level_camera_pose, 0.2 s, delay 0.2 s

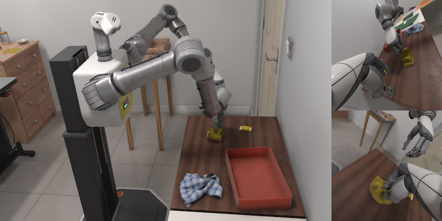R 181 833 1333, -1 100 -8, 9 8 99, 1, tips 16 37 135, 24 54 136, 6 56 136, -11 52 131. L 206 770 1534, 6 99 -13, -44 14 89, 44, tips 14 -21 134, 25 -80 135, 7 -81 135, -11 -81 131. Base. Camera 1681, -4 47 88, 100 8 0
R545708583499600492509508599001t500500500i500500500m500500500r500500500 L552692633506599487456514589044t500500500i500500500m500500500r500500500 B500500500

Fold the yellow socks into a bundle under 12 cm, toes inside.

R545708584499599490508510599000t503524491i497485494m499492496r500500501 L552692633506599487456514589043t500499500m500501500
